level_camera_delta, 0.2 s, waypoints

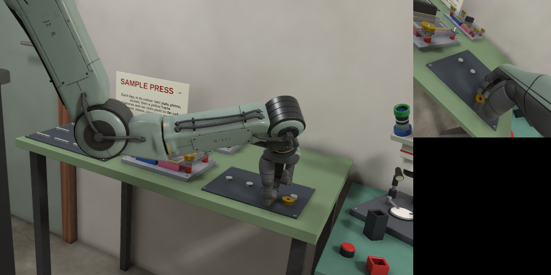R 184 411 851, 1 100 2, 30 -2 95, 20, tips 19 35 148, 31 75 150, 8 74 150, -13 49 72. Camera 431, 3 31 95, 100 -8 0

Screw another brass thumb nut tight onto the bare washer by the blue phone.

R498478501500500500487t501512497i499494498m500494498r500501497
